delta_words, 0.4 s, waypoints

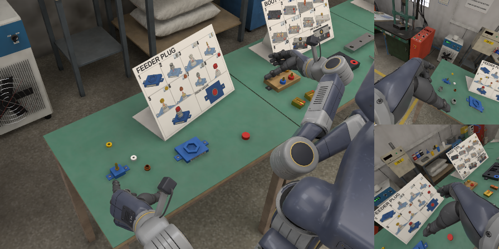R 269 724 986, -82 52 23, 29 4 96, 96, tips 15 -12 123, 21 106 124, 4 102 125, -13 105 122, -28 104 102. L -111 715 501, 14 59 80, 97 6 -22, 72, tips 15 12 123, 16 -105 124, 6 -44 75, -10 -40 67, -22 -39 61. Base. Camera 1051, 0 71 71, 100 0 0

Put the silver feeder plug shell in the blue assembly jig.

R tipaway 0 close 25i495500500m502442452r502435445l506435460 L right 0 tipaway 0 close 1t500500500i500500500m500501500r500500500l500500499
